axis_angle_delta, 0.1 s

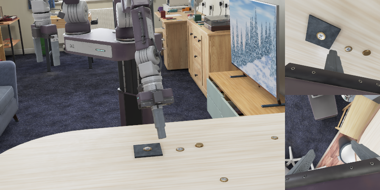R 402 60 243, 0 0 -100, 0 100 0, 110. L 376 633 57, 23 39 -89, -87 50 0, 0. Camera 1274 1464 584, -67 -68 -30, -70 72 -6

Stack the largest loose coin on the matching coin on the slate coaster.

right position: 0.1 -0.1 0.0; rotation: 0.96 -0.28 -0.07 0.1
left position: -0.4 0.6 -0.1; rotation: -0.74 0.67 -0.01 1.6; gripper: 4.0
